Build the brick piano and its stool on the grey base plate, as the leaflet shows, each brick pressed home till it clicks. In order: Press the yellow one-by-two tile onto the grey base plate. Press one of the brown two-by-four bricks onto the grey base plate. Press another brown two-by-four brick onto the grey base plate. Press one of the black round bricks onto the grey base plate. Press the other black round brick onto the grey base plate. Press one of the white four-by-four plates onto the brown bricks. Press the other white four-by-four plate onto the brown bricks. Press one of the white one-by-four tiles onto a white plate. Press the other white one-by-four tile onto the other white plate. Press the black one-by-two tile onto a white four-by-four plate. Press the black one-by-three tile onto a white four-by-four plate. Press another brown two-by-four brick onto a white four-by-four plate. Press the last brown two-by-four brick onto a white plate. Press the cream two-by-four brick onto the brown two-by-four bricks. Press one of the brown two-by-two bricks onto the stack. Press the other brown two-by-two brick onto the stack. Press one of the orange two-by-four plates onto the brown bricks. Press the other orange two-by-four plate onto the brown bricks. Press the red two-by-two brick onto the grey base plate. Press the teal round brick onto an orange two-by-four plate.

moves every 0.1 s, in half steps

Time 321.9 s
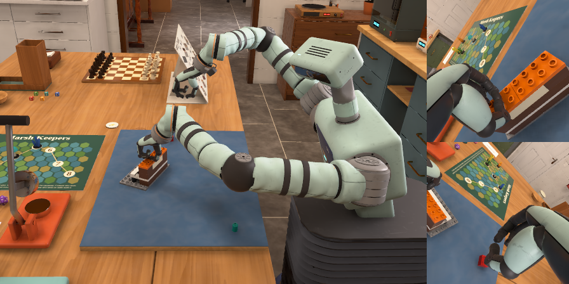C530 R480634555500600500401500517000t515531590i515548592m505536562e549598610 L453671516500600501594501465000t515467586i517457587m505464556e517633445

L500530497i499499503m500500497
L500528497t500500502i499500502
L500518497t500499502i499501502m500499498
L500506497t501498502i500502502
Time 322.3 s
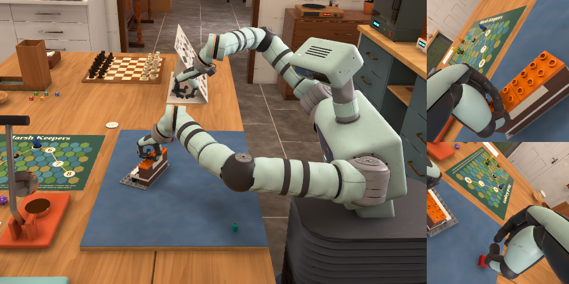C530 R479635555500600500401500517000t515531590i515548592m505536562e549598610 L453671516500600501594500465000t515467586i517457587m505463553e517633446

L500498497m500499499e500492500
L501488496
L503480497t501498500i500499501
L504474498t500502502i499494503m500501510
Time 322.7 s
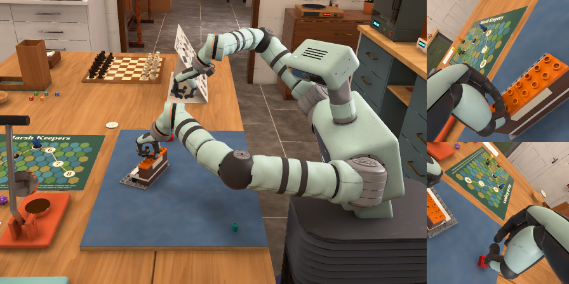C530 R479635555500600500401500517000t515531590i515548592m505536562e549599610 L453669516501600501594500465000t515467588i516457589m505462553e517630445

L505480497
hold
Lm500500502
hold
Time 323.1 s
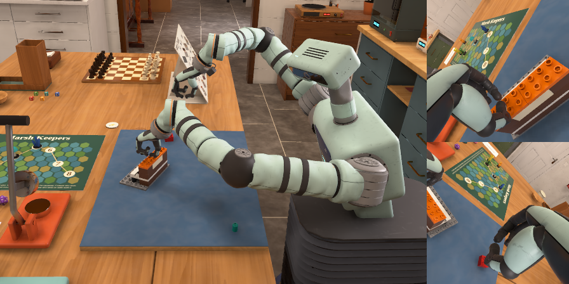C530 R479634555500600500401500517000t515531590i515548592m505536562e549599610 L453667515500600501594500465000t515469590i516452592m505464562e517629445

L501498499
hold
L504490498
L504482498
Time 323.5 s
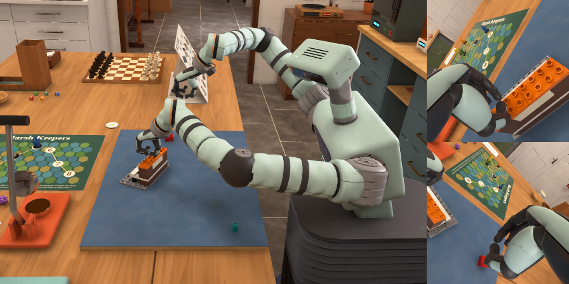C530 R479635555500600500401500517000t515531590i515548592m505536562e549599610 L453667515500600501594500465000t515469590i516452592m505464562e517629445

L501474499
L501470499
L504476498
L504486498
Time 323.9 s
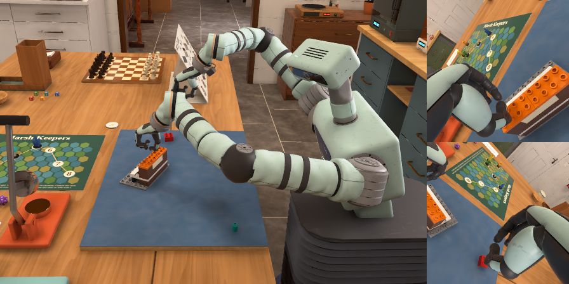C530 R479635555500600500401500517000t515531590i515548592m505536562e549599610 L453661515500600501594500465000t515469590i516452592m505464562e518626446

hold
hold
hold
B504500500
B514500500
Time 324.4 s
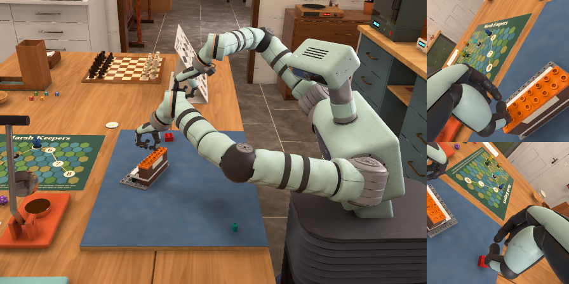C530 R479634555500600500401500517000t515531590i515548592m505536562e548599610 L453661515500600501594500465000t515469590i516452592m505464562e517626446

B524500500
L491506498500500500500 B529501500
B525501500
B514500500
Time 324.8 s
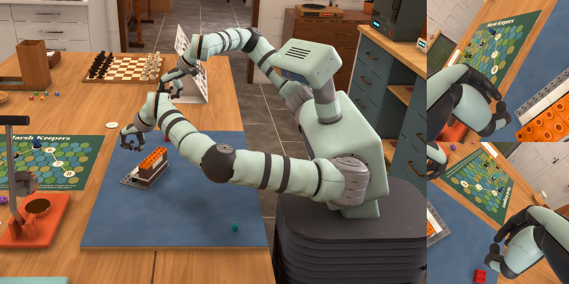C530 R465636555501600500401501517000t515531590i515548592m505536562e537599609 L440663515501600501594500465000t515469590i516452592m505464562e506627446

hold
hold
L510494498
hold
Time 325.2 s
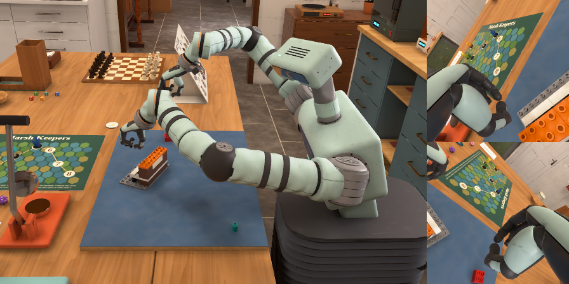C530 R468634555500600500401500517000t515531590i515548592m505536562e537598610 L442660515499600501594501465000t515469590i516452592m505464562e505626446

hold
hold
hold
hold
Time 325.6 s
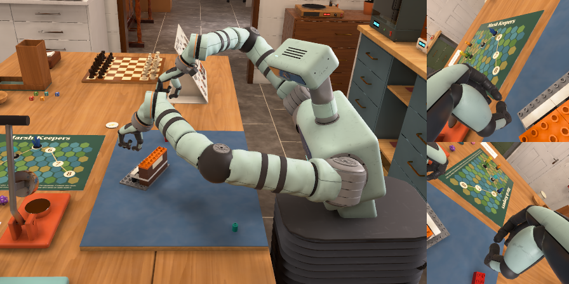C530 R466635555500600500401500517000t515531590i515548592m505536562e536599610 L440661515500600501594500465000t515469590i516452592m505464562e505626446

hold
hold
Rt500498503i499503503m500500502 L501498499
Rt500489510i499514511m499501513
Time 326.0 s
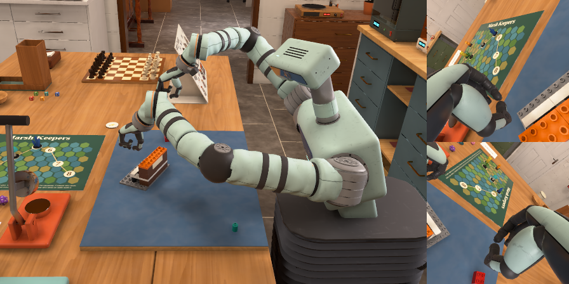C530 R466635555500600500401500517000t515530591i515549593m505536562e536599610 L440661515500600501594500465000t515469590i516452592m505464562e505626446

Rt500473514i501528513m498516533
Rt500466511i502533509m499540540
Rt499471504i504526502m500550528
Rt498482499i505513499m502534512
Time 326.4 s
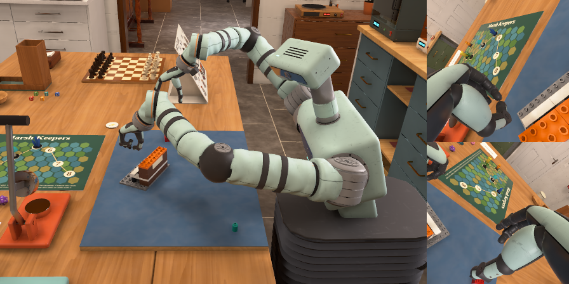C530 R466635555500600500401500517067t515497605i516584606m504569605e536599610 L440661515500600501594500465000t515469590i516452592m505464562e505626446

Rt498492498i504505499m502520501
Ri502502499m501508499
Rm500505499
R503500503500498500500t500508501i500496500m500497499 L505490494
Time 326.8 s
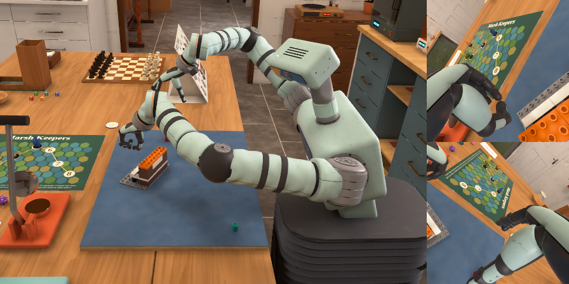C530 R466635555500600500401500517081t513489603i520586605m506589606e536599610 L440661515500600501594500465000t515469590i516452592m505464562e505626446

R501510514500494500500t500512501i500492500m500490500 L510478485
R499522528500488500500t500513501i500491500m500488500 L519468469
R497538546500482500500t500512500i500493499m500488500 L535464446
R495548557500478500500t500511500i500492499m500488500 L547464426
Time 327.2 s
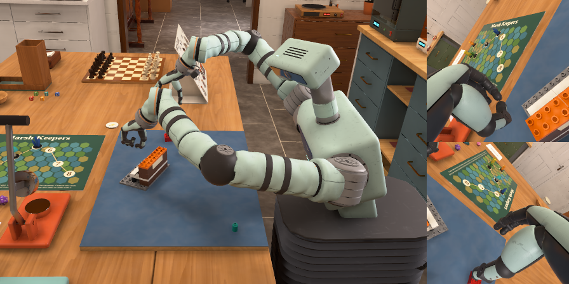C530 R466640562500600500400500508060t513503605i520576606m505577605e539604616 L445655509499600501594501465000t515469590i516452592m505464562e506623437

R494554561500476500500t500506500i500492500m500495500 L553470416
R494560564501474501500t500504500i500496500m500495500 L556478410
R494562564501476501500i501500500m500499500 L556482410
R495566557500478500500t500510499i500497500m500495499 L554486412
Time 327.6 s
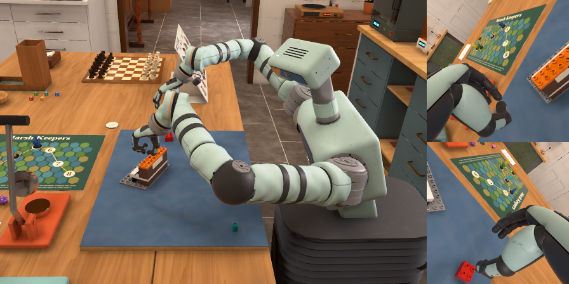C530 R464654576500600500401500489047t513510605i520570606m505569605e546613625 L456651490498600501594502465000t515469590i516452592m505464562e513620416

R497572546500482500500t499500500i500500499m500499500 L553492413
R499576531499488501500t500508499i499495499m500495499 L548500422
R501572514t500496500i500499500m500501500 L538508440
R501564501m500501500 L525510460
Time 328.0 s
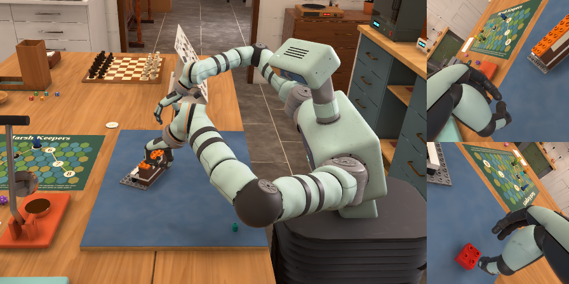C530 R463671583500600500402500479038t513516604i520567605m505566605e548619628 L466651474499600501594502465000t515469590i516452592m505464562e523620400

R501548499e486508495 L512506481
R501530499
L503496500499500499500
R503500500
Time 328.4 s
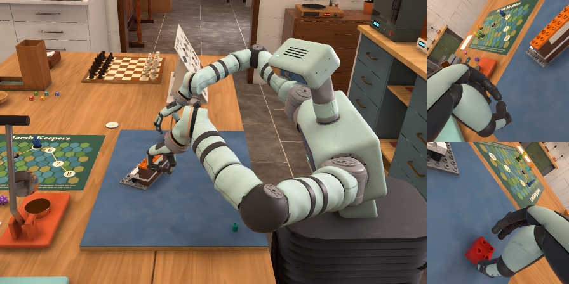C530 R463679583500600500402500479044t513511604i520567605m505568605e547620628 L467652471500600500594500465000t515469590i516452592m505464562e525620398

hold
hold
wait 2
R501496496 L501498499
L500498500
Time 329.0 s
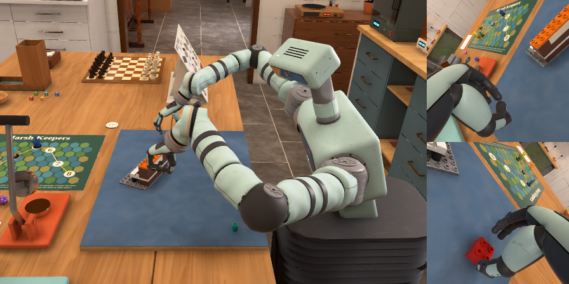C530 R463679583500600500402500480044t513511604i520567605m505568605e547620628 L467652471500600500594500465000t515469590i516452592m505464562e525620398

hold
hold
R503508500
R503520503
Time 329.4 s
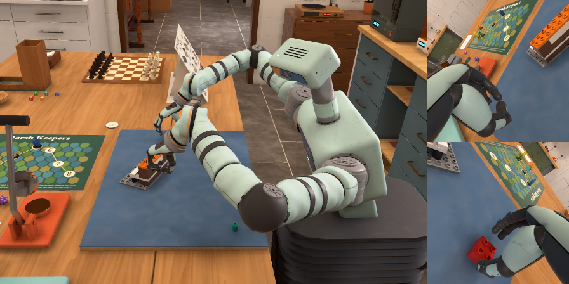C530 R463681583500600500402500480044t513511604i520567605m505568605e547620628 L467652472500600500594500465000t515469590i516452592m505464562e524620398

R503522503501500499500
R503520500
R503510500
hold
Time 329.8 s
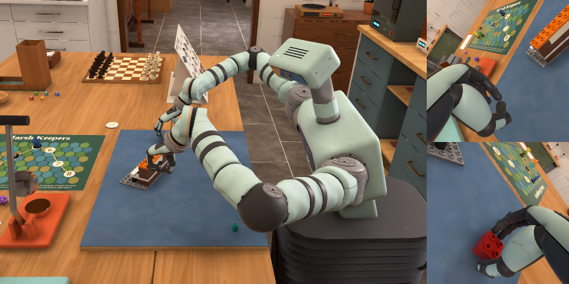C530 R463685584500600500402501480044t513511604i520567605m505568605e546622628 L467652472500600500594500465000t515469590i516452592m505464562e524620398

hold
hold
Rt500505500i500495500m500495500
hold
Rt500505500i500495500m500495500
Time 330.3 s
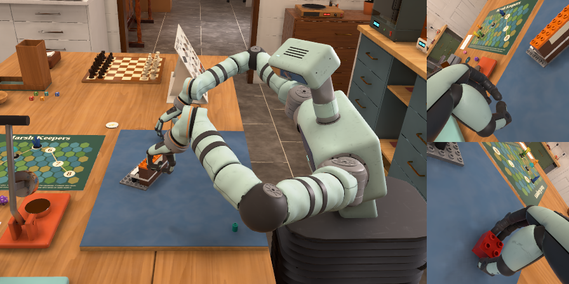C530 R463685584500600500402500480036t513515604i520563605m505564605e546622628 L467652472500600500594500465000t515469590i516452592m505464562e524620398

Rt500504500i500495500m500495500
Rt500504500i500495500m500495500
Rt500504500i500495500m500495500
Rt500499500i500494500m500495500
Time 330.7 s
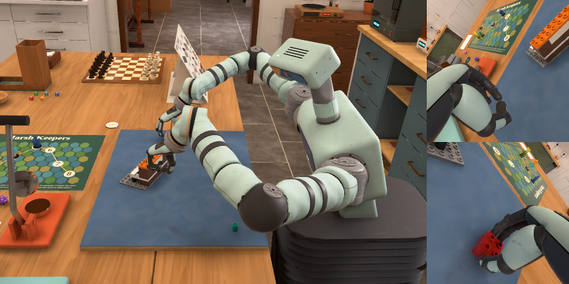C530 R463685584500600500402500480029t513517605i520559606m505559605e546622628 L467652472500600500594500465000t515469590i516452592m505464562e524620398

Rt500504499i500498499m500499499
Rt501512497i499495498m500496498
Rt502521495i499493498m500494498
R503486497t502521495i499491498m499492498
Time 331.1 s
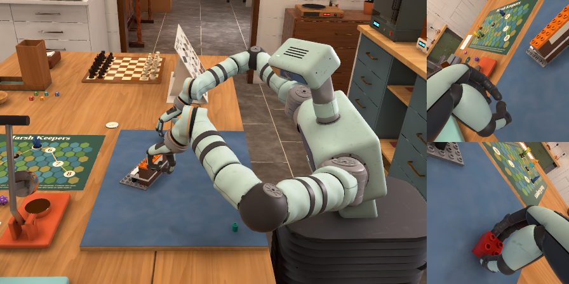C530 R463685583500600500402501480027t513519604i520558605m506559605e546622628 L467652472500600500594500465000t515469590i516452592m505464562e524620398

R503466497i499490498m499491497
R501440499t501519495i499488497m499490497
R503416500
R501404493500498500500
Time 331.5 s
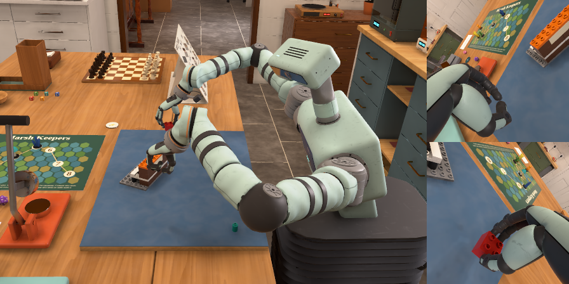C530 R463670583500600500402500479026t513519604i521558605m505558605e548619628 L467652472500600500594500465000t515469590i516452592m505464562e524620398

R493404481500492500500
R485422463500482500500
R478452440500472500500e454488470
R472472429500466500500e447490463
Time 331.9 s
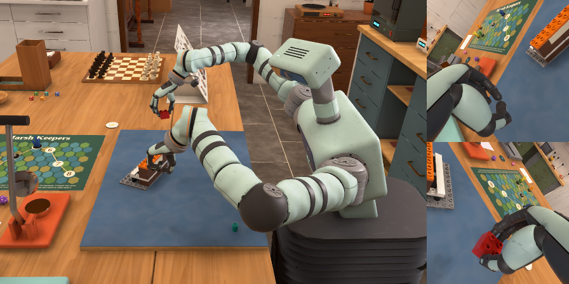C530 R459656573501600500407501463026t513519604i521558605m505558605e543615624 L467652472500600500594500465000t515469590i516452592m505464562e524620398

R472482427500464500500
R473488428500464500500
R473492428499464501500
R473496428499464501500
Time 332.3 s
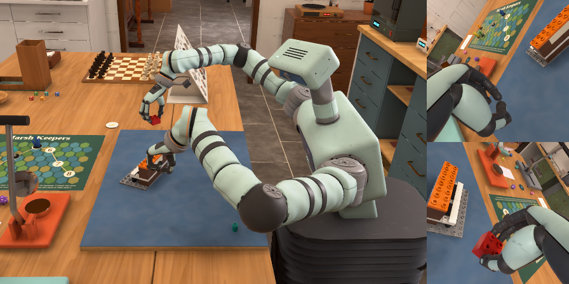C530 R452655557501600500421501439026t513519604i521558605m505558605e531615615 L467652471500600500594500465000t515469590i516452592m505464562e524620398

R473498428499464501500
R473502428499464501500
R472504427500464503500
R473508428501466501500
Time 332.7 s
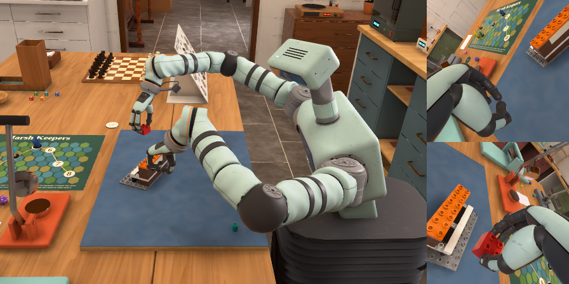C530 R445656541500600501441501419026t513519604i521558605m505558605e519619603 L467652471500600500594500465000t515469590i516452592m505464562e524620398

R473514428500466500500
R477530436499468501500e456532426
R483558453499476501500e469542445
R493574472499486501500e478546467
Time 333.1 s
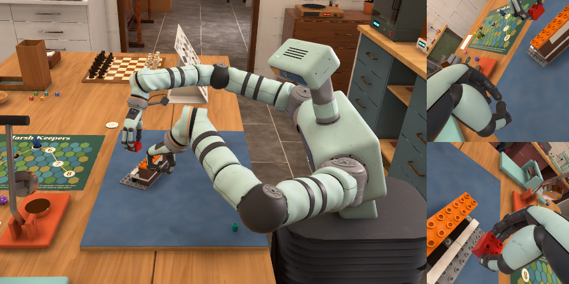C530 R440666528501600500460501408026t513519604i521558605m505558605e510626589 L467652471500600500594500465000t515469590i516452592m505464562e524620398

R498580490
R503568500
R504550501
R504530501
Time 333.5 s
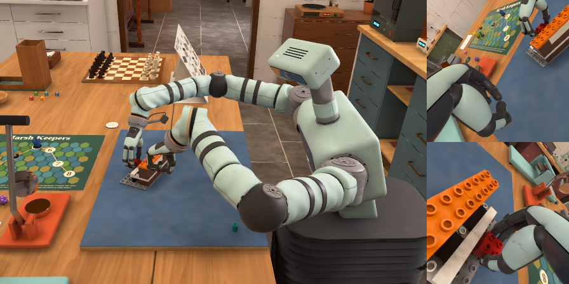C530 R440680528500600500461500408026t513519604i521558605m505558605e509634588 L467652471500600500594500465000t515469590i516452592m505464562e525620398

hold
hold
R501496501
hold
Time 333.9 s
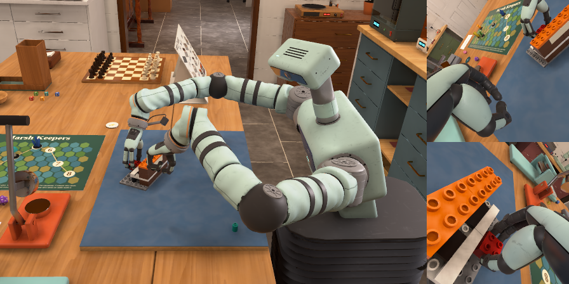C530 R439681528500600500461500408026t513519604i521558605m505558605e509635588 L467652471500600500594500465000t515469590i516452592m505464562e525620398

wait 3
R504496501
hold
hold
R507498501500502503500
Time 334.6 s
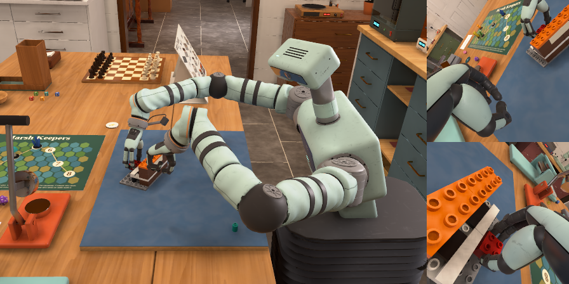C530 R440681528500600500461500408026t513519604i521558605m505558605e509635589 L467652471500600500594500465000t515469590i516452592m505464562e524620398

R511500499500504503500
R510502501
Rt503520495i498489497
R503500500501500501500
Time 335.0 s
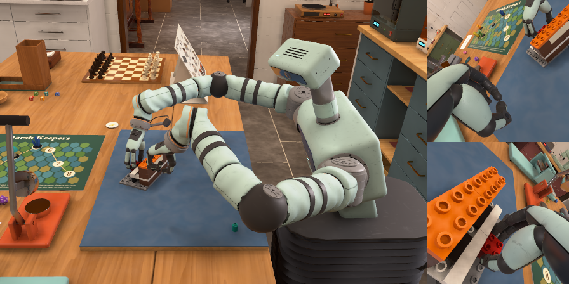C530 R441682528499600500459500409026t513519604i520558605m505558605e510635591 L467652471500600500594500465000t515469590i516452592m505464562e525620398

hold
R504498498
R504500498
R503502500
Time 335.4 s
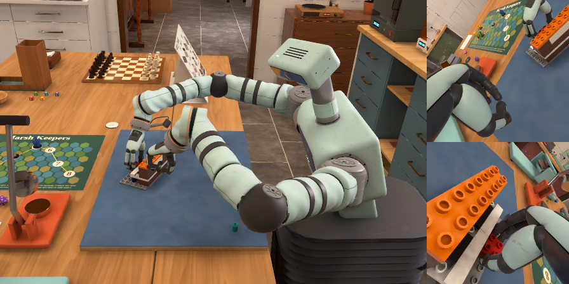C530 R441682528499600501459500409026t513519605i520558605m505558605e510635590 L467652471500600500594500465000t515469590i516452592m505464562e524620398

hold
R503504500
R503508500
R503512503
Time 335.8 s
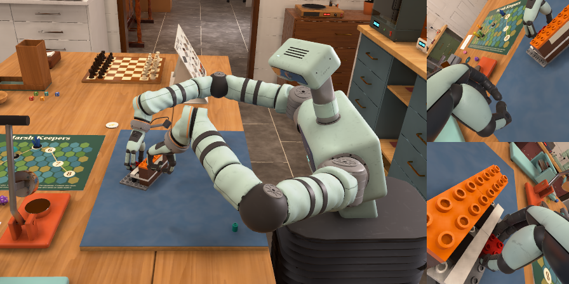C530 R441683528498600501459500409026t513519604i520558605m505558605e510635590 L467652471500600500594500465000t515469590i516452592m505464562e524620398

R501514501
R501512501
hold
R503504503
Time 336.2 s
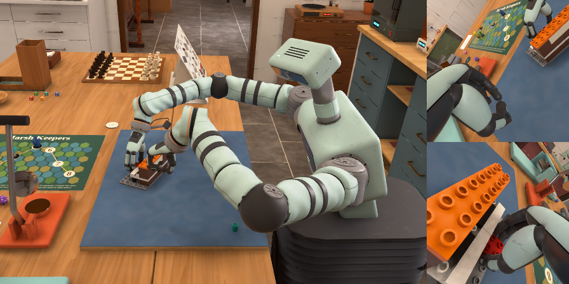C530 R441683528498600501459500409026t513519605i520557605m505558605e509636590 L467652471500600500594500465000t515469590i516452592m505464562e524620398

R503500503
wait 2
R504500501t501515496i499492498m500493497
R503498500t500505499i500497499m500498499
Rt500499500i500501500m500501500
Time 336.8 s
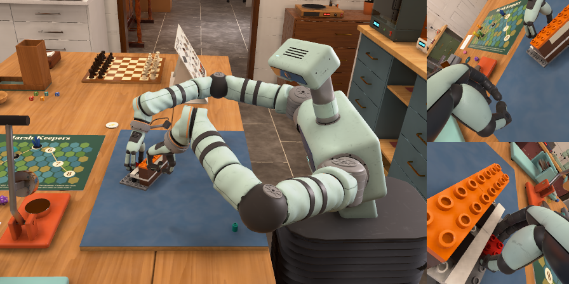C530 R441683527499600501459500409028t513518604i520558605m505558605e510635590 L467652471500600500594500465000t515469590i516452592m505464562e524620398

R503496503t500499500i500501500m500501500
Rt500499500i500502500m500502500
R503494500t500498500i500502500m500502500
R503484500t500495500i500506500m500505500
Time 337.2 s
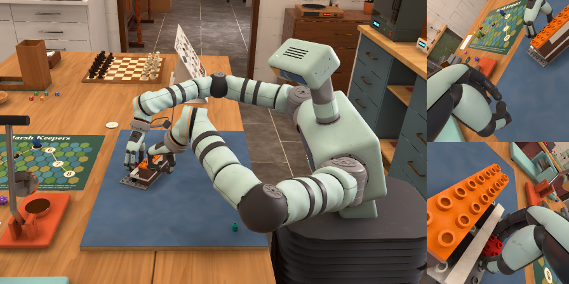C530 R441683528499600501459500409032t513516605i520561605m505561605e510635591 L467652471500600500594500465000t515469590i516452592m505464562e524620398

R503474500t500496500i500505500
R504470501t500498500
R504470501
R503480500
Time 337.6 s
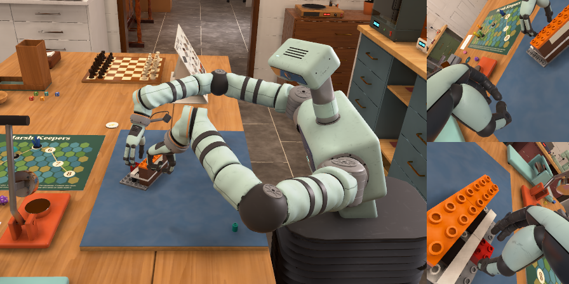C530 R441677528499600501459500409039t512513605i520565605m505565605e510633591 L467652471500600500594500465000t515469590i516452592m505464562e525620398

hold
hold
hold
R503476500t500506500i500495500m500495500 L503488484
R504454501e498478490 L504478466
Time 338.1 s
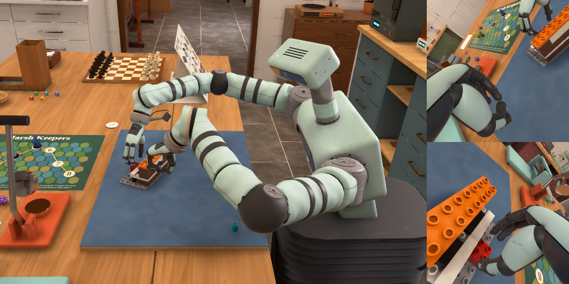C530 R441675528499600501459500409038t513514605i520564605m505564605e510632590 L467651470500600500594500465000t515469590i516452592m505464562e525620397

R510434495t500502500i500498500m500498500e501466490 L504470447
R518422486500502500500t500506499i500497499m500498499e504462490 L505462432
R542436465500506500500t500501500i500499500m500499500 L504456420
R566458444500508500500t501506499i500497500m500497500 L502454416
